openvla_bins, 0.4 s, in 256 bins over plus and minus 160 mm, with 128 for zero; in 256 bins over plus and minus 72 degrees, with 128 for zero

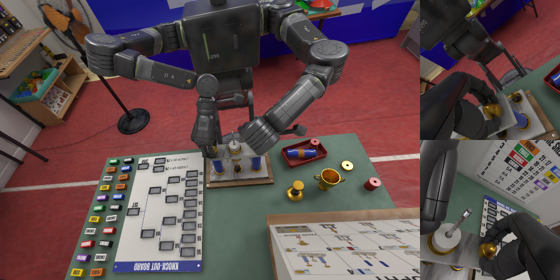R 11 33 697, 19 58 79, -29 81 -52, 20, tips 15 29 124, 24 64 125, 6 64 125, -10 42 56, -22 42 51. L 158 18 675, 17 58 80, 5 80 -60, 20, tips 15 -29 124, 24 -64 125, 6 -64 125, -10 -42 56, -22 -42 51. Base. Camera 1641, -18 -58 -80

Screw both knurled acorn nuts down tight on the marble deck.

128 128 128 131 137 140 15 128 128 128 128 128 128 128 128 128 128 128 128 128 128 128 129 128 128 131 137 140 13 128 128 128 128 128 128 128 128 128 128 128 128 128 128 128 128 128 128
